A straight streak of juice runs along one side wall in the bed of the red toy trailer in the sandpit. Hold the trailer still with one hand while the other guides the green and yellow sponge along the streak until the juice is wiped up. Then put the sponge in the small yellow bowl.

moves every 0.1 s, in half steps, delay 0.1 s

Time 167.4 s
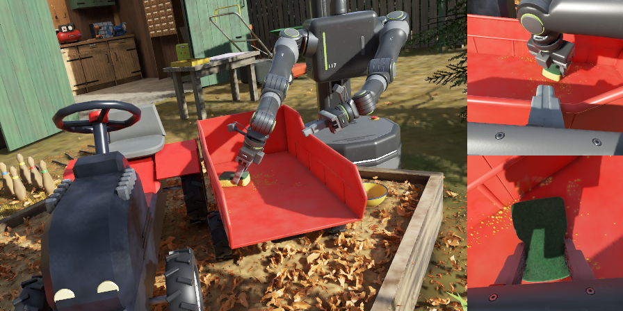C518 R481625566452586518535500594045e526564626 L540594566406529483482500598000e628565638

hold
hold
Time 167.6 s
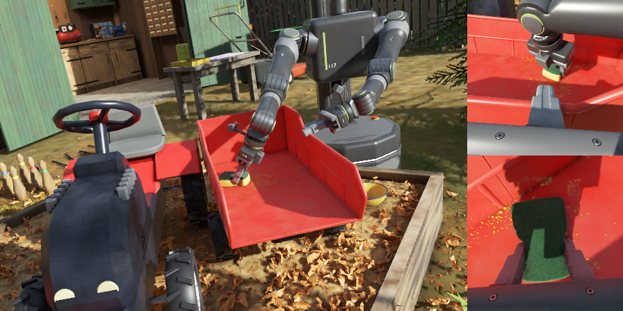C518 R481625566452586518535500594045e526564626 L540594566406529483482500598000e628565638

hold
hold
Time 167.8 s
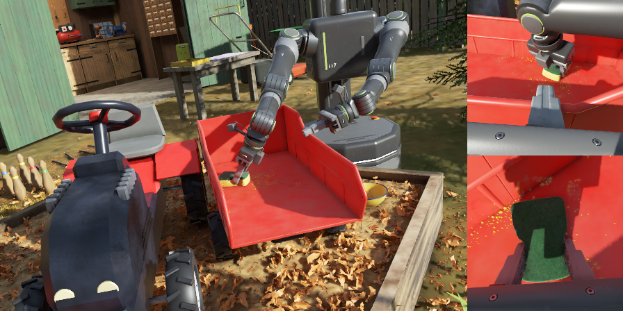C518 R481625566452586518535500594045e526564626 L540594566406529483482500598000e628565638

hold
hold
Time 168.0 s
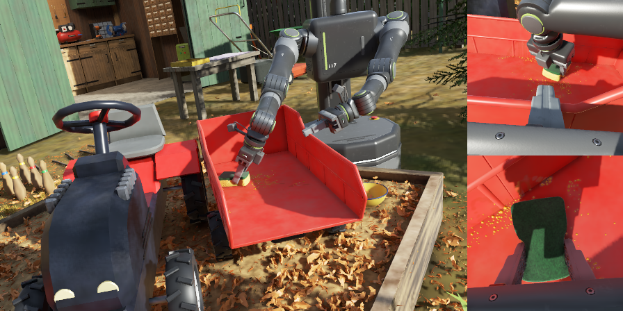C518 R481625566452586518535500594045e526564626 L540594566406529483482500598000e628565638

R500502518500512500500
R498502529499524498500
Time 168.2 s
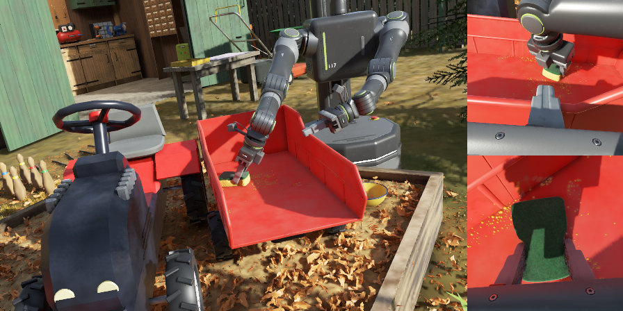C518 R481625566453586518536500593045e526564626 L540594566406529483482500598000e628565638

R495502540499532498500
R489502543502532499500
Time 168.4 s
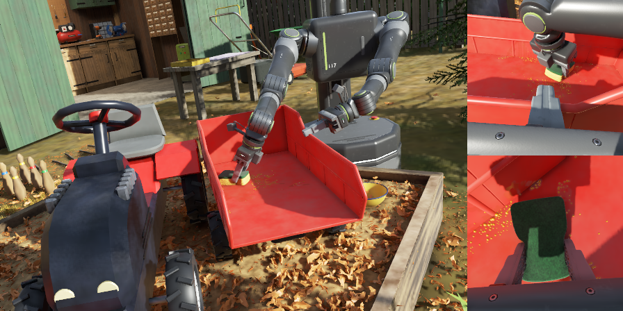C518 R481625569455587522546501589045e525564626 L540594566406529483482500598000e628565638

R474502534502518499500
R465500519502500499500
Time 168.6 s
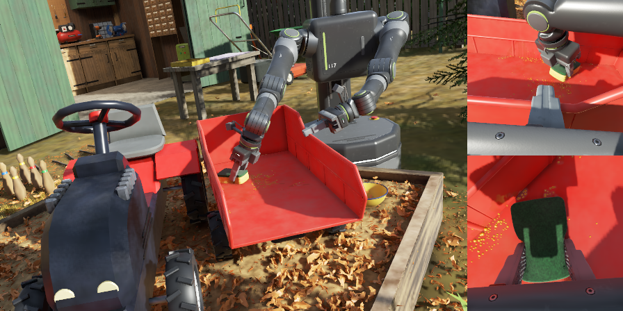C518 R479625572458587527554501584045e523565627 L540594566406529483482500598000e628565638

R476502496500482500500
R497500475500468500500
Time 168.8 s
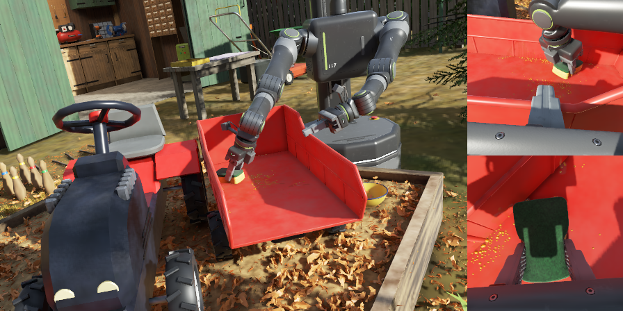C518 R476625573457587526552500585045e521564627 L540594566406529483482500598000e628565638

R508500465500464500500
R508500461500462500500
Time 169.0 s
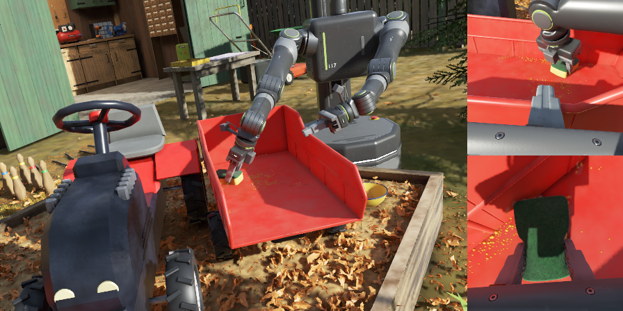C518 R476625570454587520541500591045e521565628 L540594566406529483482500598000e628565638

R508502461500462500500
R508500461498462501500 L503510505
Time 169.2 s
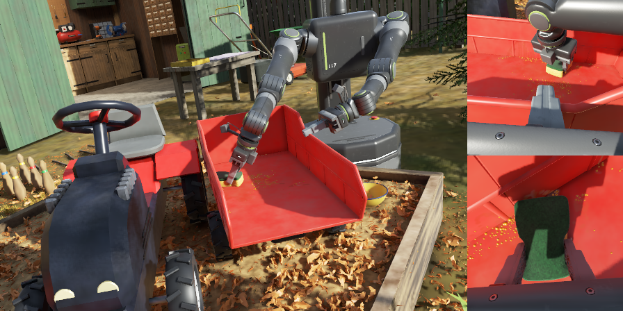C518 R476625565452587514528500596045e523564627 L540594566406529483482500598000e628565638

R506500462498462501500
R505502464500460500500
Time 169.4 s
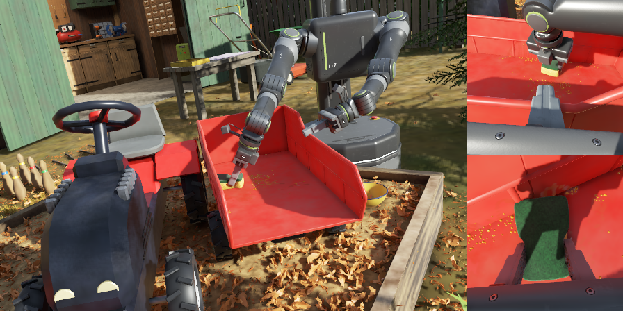C518 R477625561450586507514500599045e524564626 L540594566406529483482500598000e628565638

R503500465499460498500
R502502466499462498500
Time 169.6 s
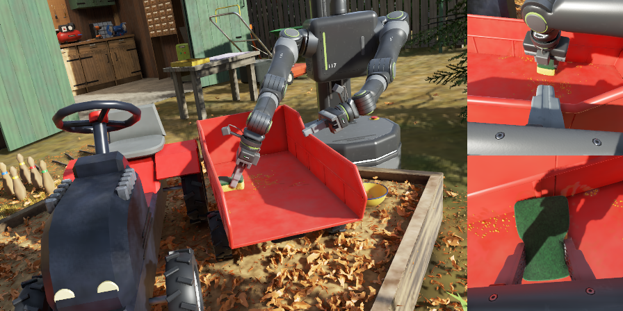C518 R477625557450587500499500600045e524564626 L540594566406529483482500598000e628565638

R505500464500462500500
R510500464498462501500 L504510505
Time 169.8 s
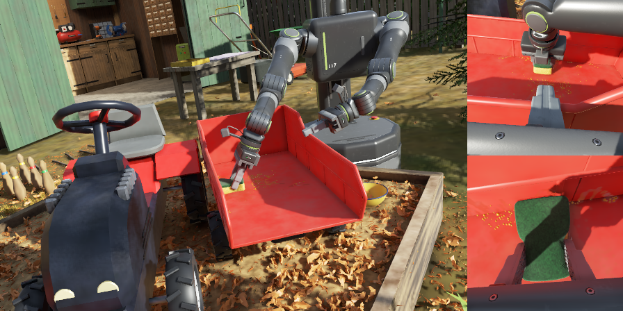C518 R477625553451587493485500599045e524564626 L540594566406529483482500598000e628565638

R511502468498462501500
R512502470500462500500
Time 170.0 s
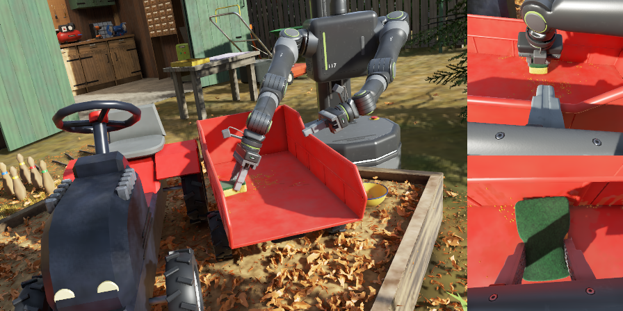C518 R478625549452586486471500596045e524564626 L540594566406529483482500598000e628565638

R513500467498462501500
R511500468496462502500
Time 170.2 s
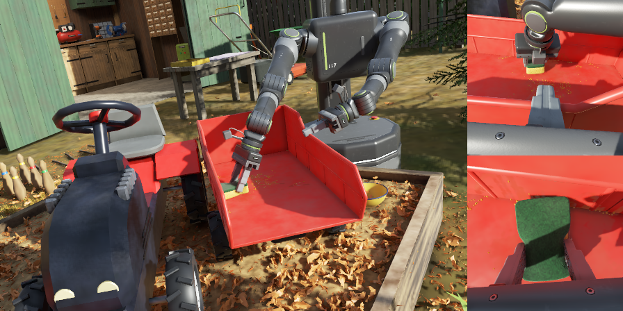C518 R479625545454586479458500591045e524564626 L540594566406529483482500598000e628565638

R510502469495462504500
R506500466494462507500
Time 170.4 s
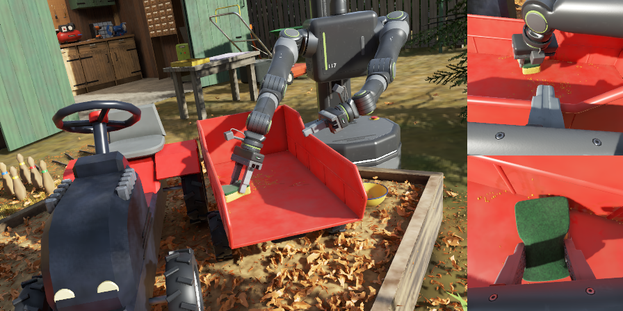C518 R480625542456585472446500584045e524564626 L540594566406529483482500598000e628565638

R506500466492464511500
R503498465488466512500
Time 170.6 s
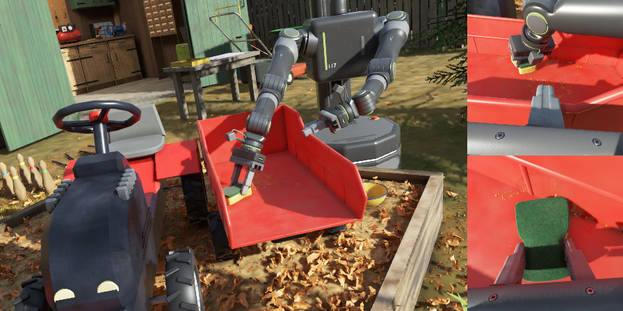C518 R481625538458583464435500576045e524564626 L540594566406529483482500598000e628565638

R502500466485466511500
R501500469484468512500
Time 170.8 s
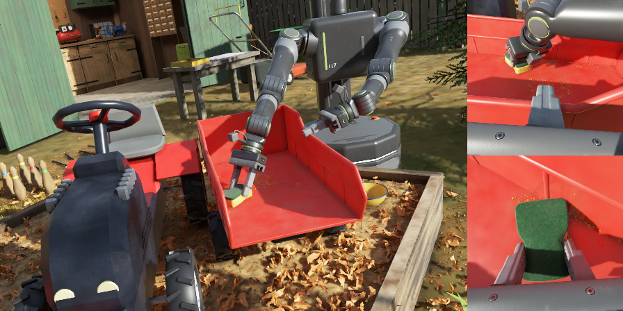C518 R481625534459580455426500567045e524565627 L540594566406529483482500598000e628565638

R499500474485472511500
R500498480488478508500
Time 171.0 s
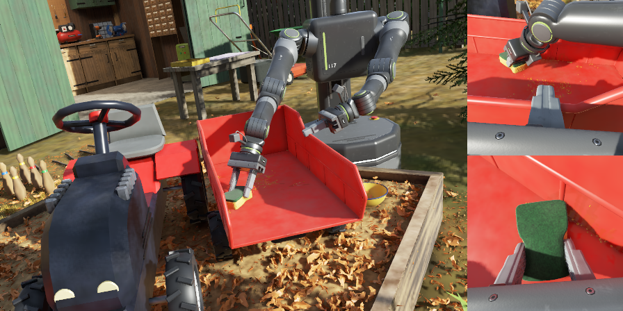C518 R481625530462575446419500558045e523567628 L540594566406529483482500598000e628565638

R500498491494488505500
R500500500496496502500
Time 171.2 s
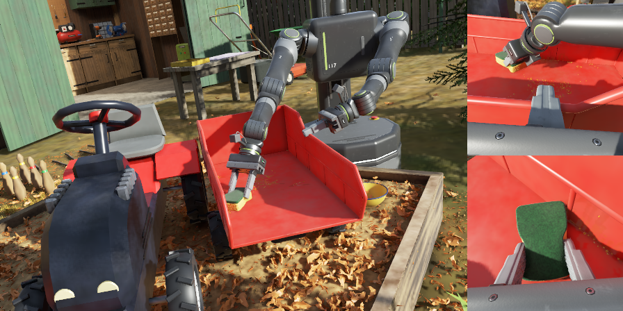C518 R481625528464572441415500552045e522567628 L540594566406529483482500598000e628565638

hold
hold
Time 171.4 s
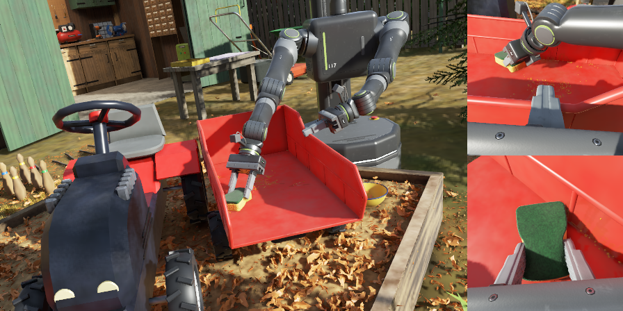C518 R481625528464571440414500551045e522567628 L540594566406529483482500598000e628565638

R502502499496494502500
R501502493493488503500
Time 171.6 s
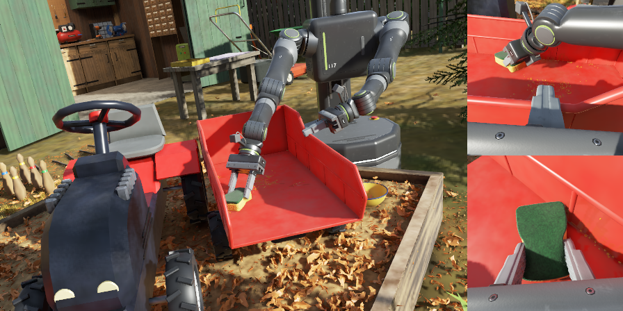C518 R481625528464571439414500551045e522568629 L540594566406529483482500598000e628565638

R502500490492486506500
R504500494494490505500e500502500
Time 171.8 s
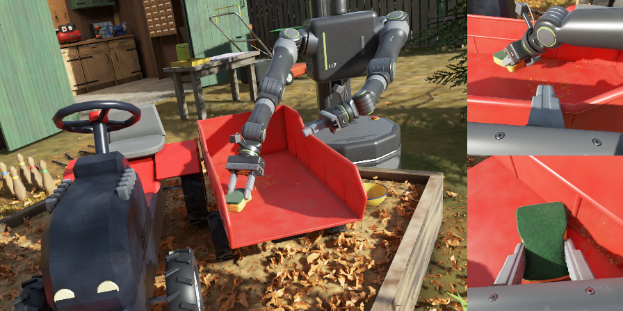C518 R481625526466568435411500546045e522567629 L540594566406529483482500598000e628565638

R503502505500502500500
R500502518508516494500
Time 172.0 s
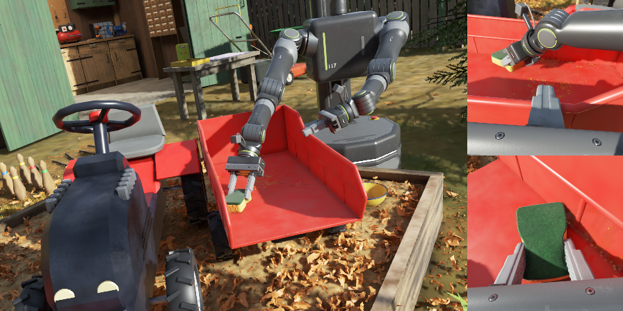C518 R481625525467567433410500544045e522568629 L540594566406529483482500598000e628565638

R500502529515524490500
R500502538519528489500
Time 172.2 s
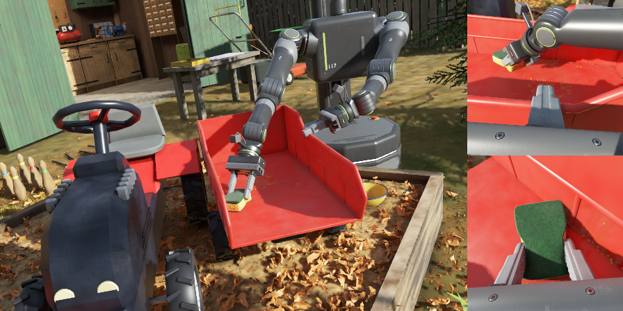C518 R481625527464570438414501551045e522568629 L540594566406529483482500598000e628566638

R499502540518532487500
R500504542516534488500
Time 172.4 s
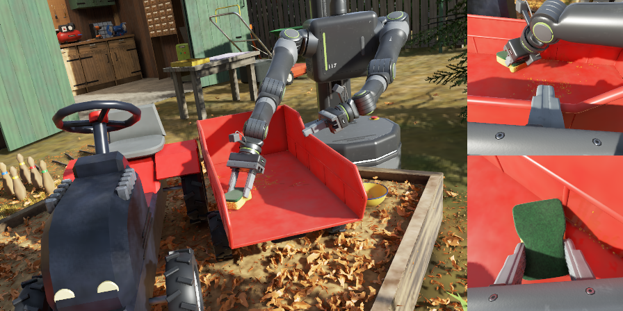C518 R481625531461575447420501559045e522568628 L540594566406529483482500598000e628566638

R499504545516534488500
R497504546514534487500
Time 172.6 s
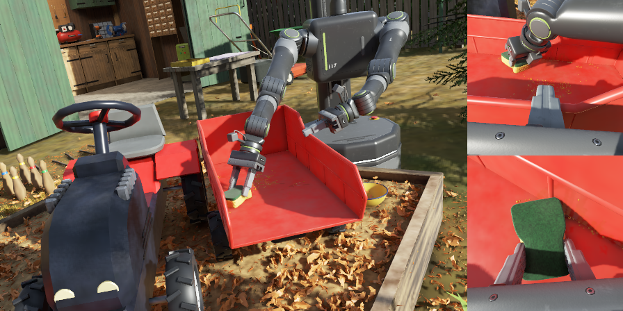C518 R481625534459580456427501569045e523566627 L540594566406529483482500598000e628566638

R495502546510536489500
R495502545509538491500
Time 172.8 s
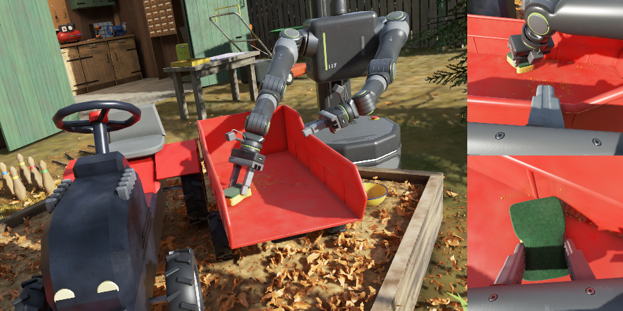C518 R480625538458583464437501577045e523565627 L540594566406529483482500598000e628566638

R494502543506538493500
R493502541505538496500
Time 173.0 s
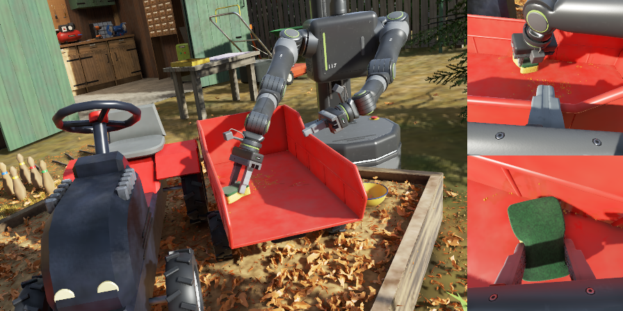C518 R479625542456586472448501585045e523565627 L540594566406529483482500598000e628566638

R489504543504538498500
R489502543504540498500
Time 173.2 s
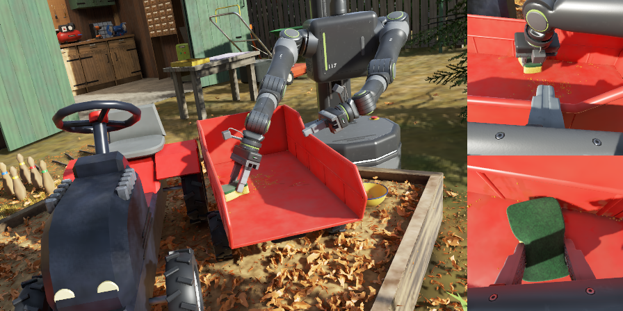C518 R479625546454586479460501592045e523565627 L540594566406529483482500598000e628566638

R489502543502540499500
R491500546503540501500
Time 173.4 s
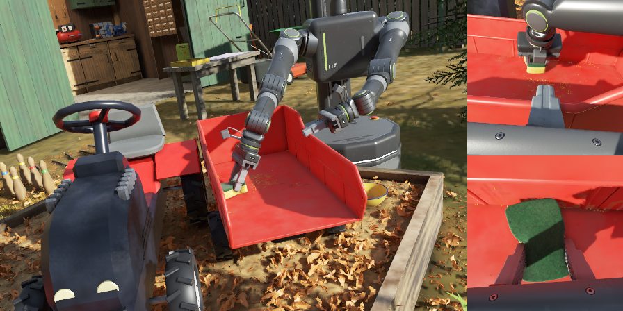C518 R478625549452587486474501596045e524564626 L540594566406529483482500598000e628566638

R494502547503540501500
R497502546502540499500
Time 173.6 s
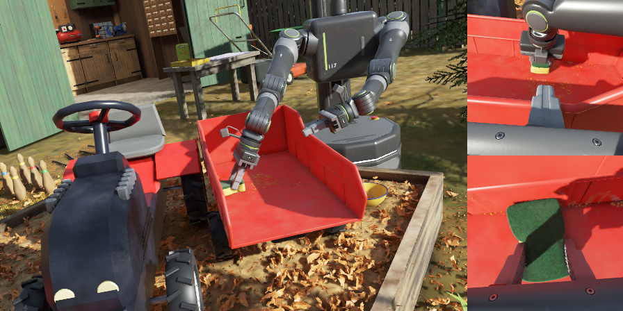C518 R477625553450587493487501599045e524564626 L540594566406529483482500598000e628566638

R499502545502538499500
R497502546503538501500
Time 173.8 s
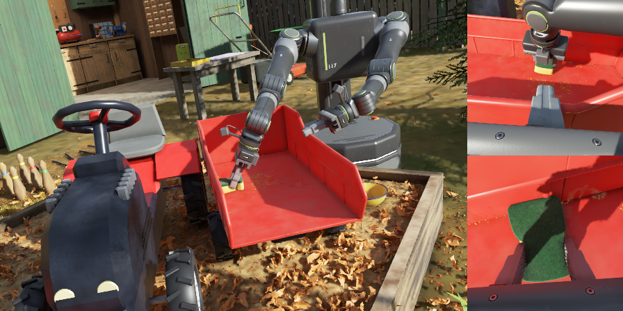C518 R476625557450587500502501600045e524564626 L540594566406529483482500598000e628566638

R495502546503540501500
R496500548502540499500
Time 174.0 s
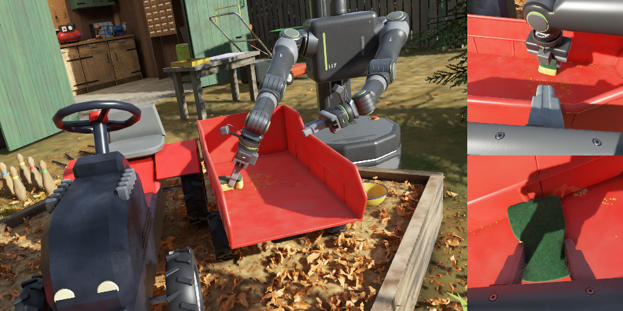C518 R476625561450587507515501599045e523564626 L540594566406529483482500598000e628566638

R495500551502540499500
R493502550500538500500
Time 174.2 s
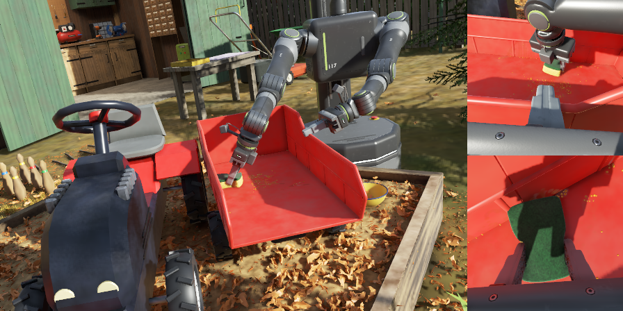C518 R475625566452587514530501596045e523563626 L540594566406529483482500598000e628566638

R491502551500538500500
R489502552502540499500
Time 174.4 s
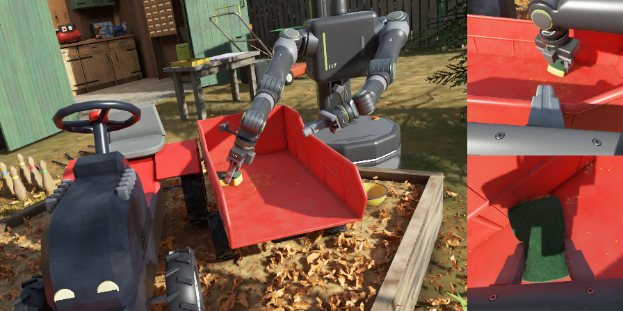C518 R475625570455587520542501591045e521565628 L540594566406529483482500598000e628566638

R487500553502540499500
R489500552503538501500
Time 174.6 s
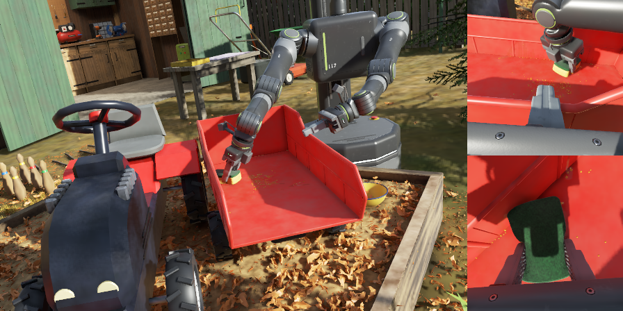C518 R473625574458587526555501584045e520565628 L540594566406529483482500598000e628566638

R490502549503534501500
R495500540502528499500
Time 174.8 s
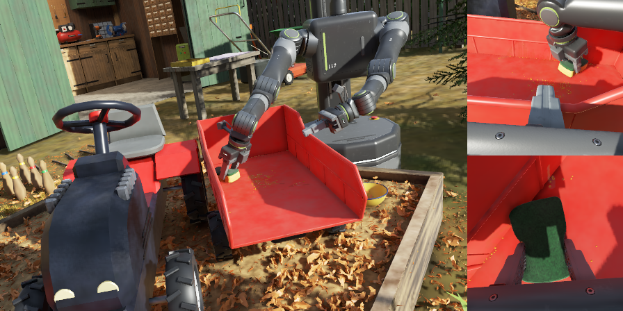C518 R472625579462587532565501576045e518565630 L540594566406529483482500598000e628566638

R498502528502518499500
hold
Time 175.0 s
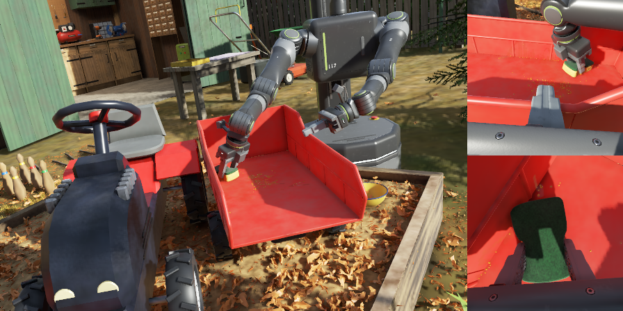C518 R472625582465587535572501570045e516566631 L540594566406529483482500598000e628566638

hold
hold
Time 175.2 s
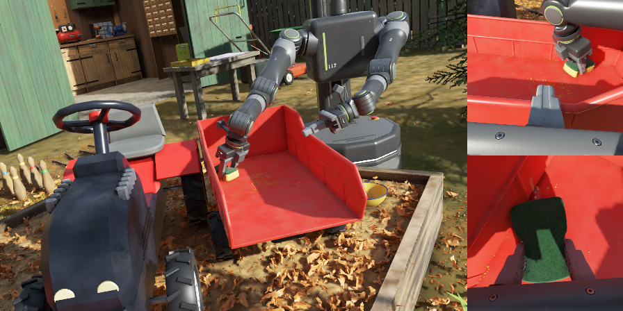C518 R472625583466587536573500569045e515566631 L540594566406529483482500598000e628566638

R520500504500510500500
R541500503499520498500
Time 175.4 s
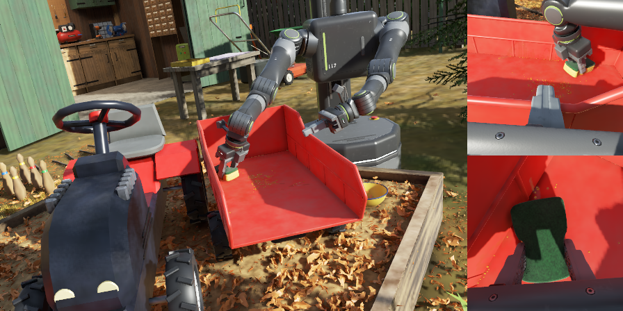C518 R472625583466587536573501568045e515566631 L540594566406529483482500598000e628566638

R563502497498526496500
R574502492496526497500
